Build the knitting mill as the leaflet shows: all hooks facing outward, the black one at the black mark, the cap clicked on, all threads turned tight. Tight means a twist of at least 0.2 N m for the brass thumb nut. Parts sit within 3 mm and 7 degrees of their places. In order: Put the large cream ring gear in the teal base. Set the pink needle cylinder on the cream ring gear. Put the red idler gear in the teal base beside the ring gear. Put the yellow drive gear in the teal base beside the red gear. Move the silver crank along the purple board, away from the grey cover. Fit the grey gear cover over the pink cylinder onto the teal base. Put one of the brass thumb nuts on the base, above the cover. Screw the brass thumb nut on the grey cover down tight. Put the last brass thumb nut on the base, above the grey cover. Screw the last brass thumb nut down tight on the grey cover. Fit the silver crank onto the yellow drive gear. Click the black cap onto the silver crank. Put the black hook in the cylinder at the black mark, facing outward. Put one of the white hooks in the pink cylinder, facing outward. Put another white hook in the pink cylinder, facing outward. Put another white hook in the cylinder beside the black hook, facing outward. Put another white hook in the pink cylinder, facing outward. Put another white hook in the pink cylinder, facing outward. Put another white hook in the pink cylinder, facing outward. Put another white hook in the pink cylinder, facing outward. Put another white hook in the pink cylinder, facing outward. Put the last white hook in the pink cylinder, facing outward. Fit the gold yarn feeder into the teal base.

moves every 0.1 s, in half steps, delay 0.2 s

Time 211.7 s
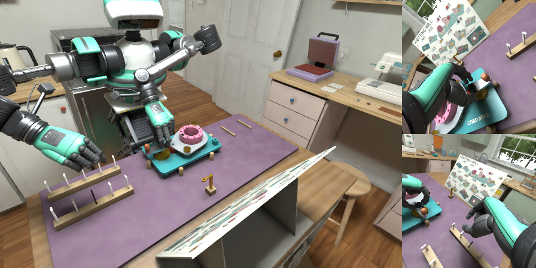C535 R441597352535589529588479457006t515532624i516561625m506544574r490540566l479539559e348569403 L475613395507600497439507579030t515476624i523430625m506430625r490459563l479461558e517545472

Rt501511496i502489496m500500498r500501498l501500498 Lr500500502
Rt500499500i500501500m500501501r500500501l501500500 Lr500501501
R501504496500504500500t500505499i500496499m500500499r500500499l500500499 L501496498
R501504496499510502500t499494503i498508503m500500502r500500502l500500502 L501484498
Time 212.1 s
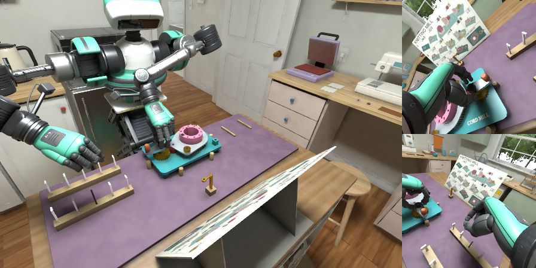C535 R441597352535589529588479457000t516540622i517552623m506543572r490541564l479539558e348569403 L475613395507600497439507579030t515476624i523430625m506430625r490459566l478461560e517545472

R499506494498520503500i499506502m500500501r500500501 L513474506499502502500
R499508494497530505500 L532472517495504504500
R498512496496542509500 L559476531491508506500e561470566
R498512496497550512500 L580482543490514508500e582476593
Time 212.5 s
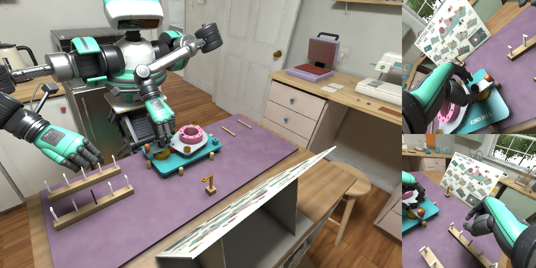C535 R441598351537590525584480449000t515536624i516558625m506544574r490540566l479539559e346569404 L476609396506600496439507579030t515476624i523430625m506430625r490460566l478461560e518544473

R498512496495558514500t500499500 L598488552489516509500e593490615
R497516493497564515500 L604492557489518512500e593502634
R498516492497566515500 L606490558488518514500e584512650
R497516491499566516500 L607490559487518513500e571522662
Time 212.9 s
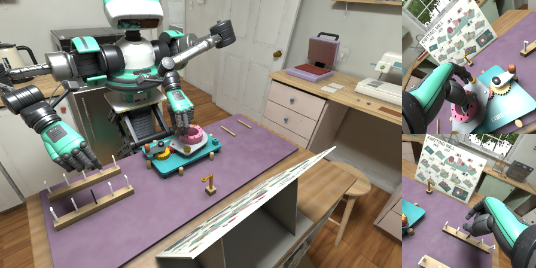C535 R440600350535593509562485423002t515534625i516559625m506544574r490540566l479539559e341569408 L492605405501599488446511584030t515476624i523431625m506430625r490460566l478461560e533542489

R498516489501568516500 L607490559487518513500e554536665
R498516489504568515500 L607490556488518514500e535542662
R497518486506568516500 L607490556490518515500e517542659
R497520486508568517500 L609490557490518515500e500544648
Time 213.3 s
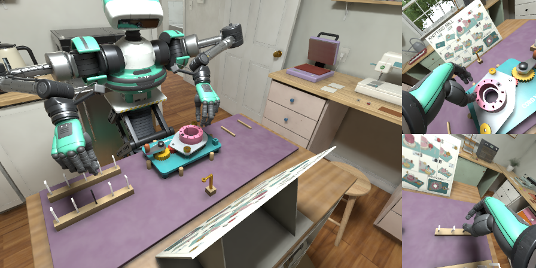C535 R438602349526596494522488403003t515534625i516559625m506544574r490540566l479539559e343568406 L513602418490597479457515589030t515476624i523431625m506430625r490460566l478461560e548549518

R497518486509568516500 L609488557488518514500e488546637
R496520488511568515500 L610490556488520514500e480546617
R496520485514568515500e558484472 L605492552490520515500
R496520485515568513500e557482476 L598492548491518513500
